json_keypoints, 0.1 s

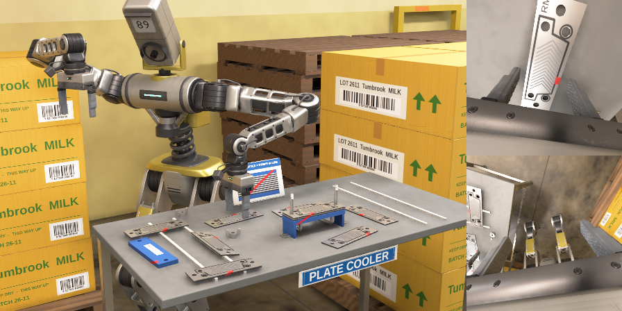R 397 -69 328, 0 0 -100, 0 -100 0, 110. L 221 395 27, 0 0 -100, -41 -91 0, 74. Base. Camera 1738 1299 658, -83 -50 -25, -51 86 -2
{"right": {"points": [397.5, -69.2, 447.6, 397.5, -4.1, 327.7, 397.3, -134.1, 327.6]}, "left": {"points": [221.3, 394.6, 146.7, 202.1, 351.9, 26.6, 240.4, 437.6, 26.7]}, "base": [0.0, 0.0, 0.000]}

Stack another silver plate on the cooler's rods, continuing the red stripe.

{"right": {"points": [397.6, -69.2, 447.9, 397.6, -4.1, 328.0, 397.4, -134.1, 327.9]}, "left": {"points": [221.0, 395.5, 135.7, 201.9, 352.9, 15.6, 240.2, 438.6, 15.7]}, "base": [-0.1, 0.0, 0.000]}
